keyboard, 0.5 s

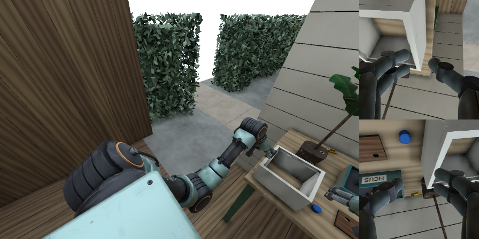R 579 516 168, 33 80 50, -68 -16 72, 42, tips 0 -30 145, 12 29 146, -12 29 146. L 411 518 394, 57 80 16, -49 18 86, 25, tips 0 21 146, 12 -21 147, -12 -21 147. Base. Head 54 39. Camera 1498, 0 63 78, 100 0 0

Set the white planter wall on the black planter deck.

R> d1 L> d1 x1 B -5 6 0.9
